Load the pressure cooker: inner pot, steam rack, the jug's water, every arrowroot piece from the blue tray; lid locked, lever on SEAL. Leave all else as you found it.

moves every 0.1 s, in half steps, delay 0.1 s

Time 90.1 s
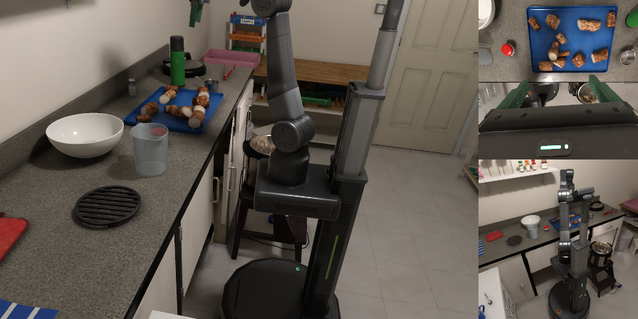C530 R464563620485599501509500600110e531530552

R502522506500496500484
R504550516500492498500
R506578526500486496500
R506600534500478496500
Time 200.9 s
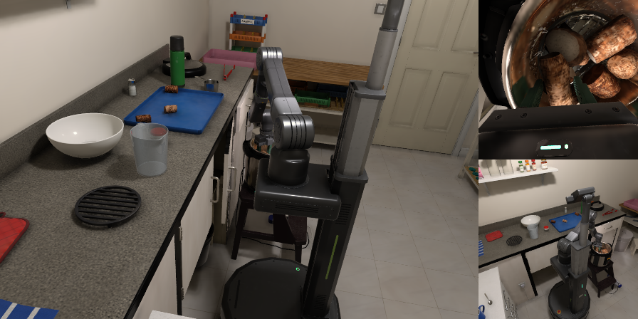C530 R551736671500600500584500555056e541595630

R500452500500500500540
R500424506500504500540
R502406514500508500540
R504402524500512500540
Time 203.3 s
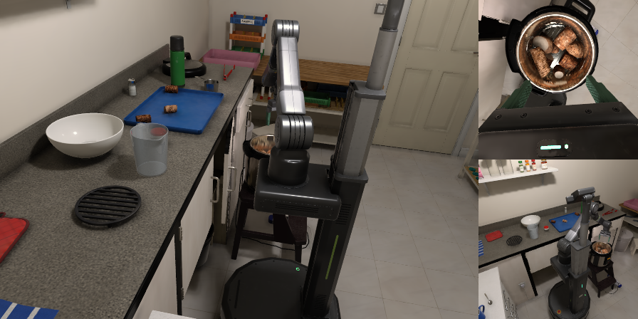C530 R568686679500600500590500545100e556562613

R532460498
R516480498
R504494498
hold
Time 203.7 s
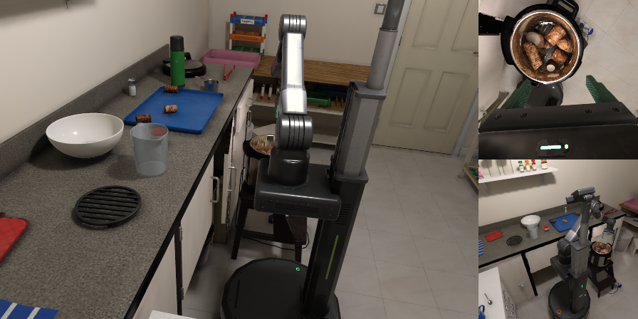C530 R574679679500600500589500545100e558559611

hold
R476490490500498500497
R452480482500492500500
R424468472500484500500
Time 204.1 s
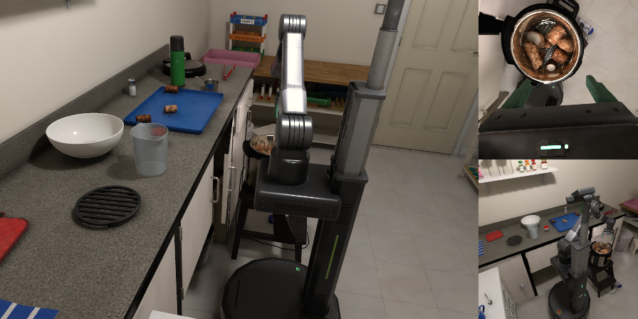C530 R571678678500600500589500546099e556557609

R404460464500478500497
R392452459500472500500
R386450457500466500497
R384450457500460502500
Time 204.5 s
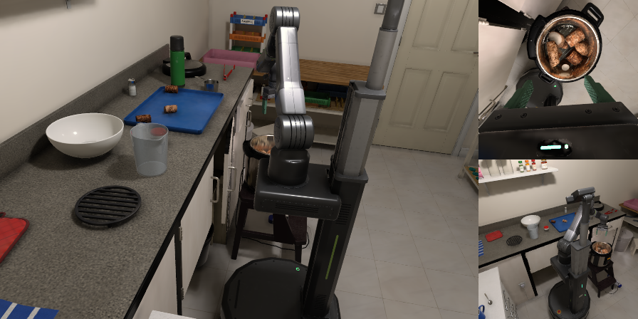C530 R549668670500600500579500562091e544549598

R384450457500456502497
R386450457500452500500
R386448457500450500497
R386446455500450502500
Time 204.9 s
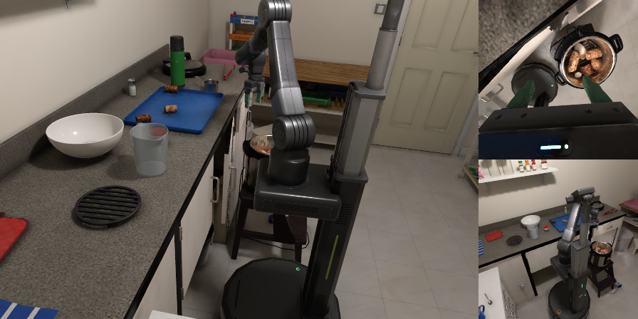C530 R523658661500600500552499585085e535542586

R388446455500448502497
R386450455500446500500
R384454455500446500497
R382466457500448502500
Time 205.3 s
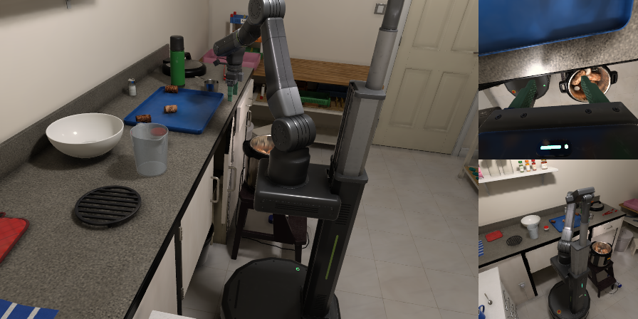C530 R498646651500600501514499599079e527539576

R380478457500450502497
R376490457498452500500
R374498457498456500497
R376500457500460502500
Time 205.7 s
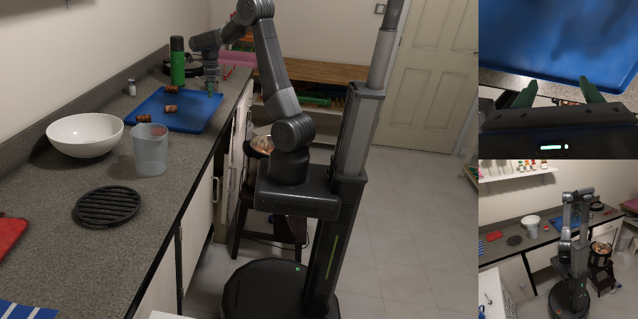C530 R470642641500600500476500597073e515542572

R378500457500464502497
R388500461500470500500
R402504466500478500500
R428504474500486502500
